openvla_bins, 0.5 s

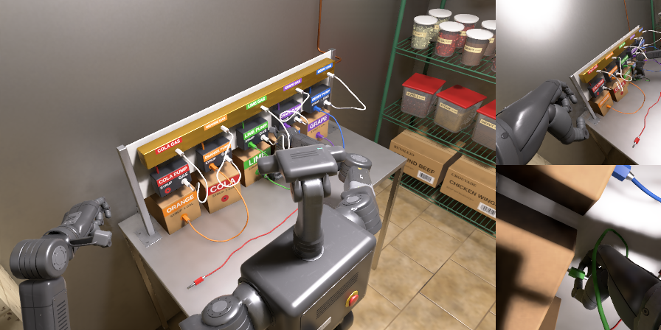R 62 54 1578, -74 67 12, 51 43 74, 3, tips 15 34 106, 18 58 109, 7 45 63, -11 43 56, -22 42 51. L -320 142 866, 24 39 89, 18 88 -43, 18, tips 17 -24 106, 17 -70 108, 6 -44 74, -10 -40 66, -21 -39 60. Base. Camera 1103, -6 -76 -64

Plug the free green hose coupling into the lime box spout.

121 121 133 129 129 129 0 130 138 120 131 119 118 128 128 128 128 128 128 128 128 128 129 128 127 128 128 128 48 128 128 128 128 128 128 128 128 128 128 128 128 128 128 128 128 128 128
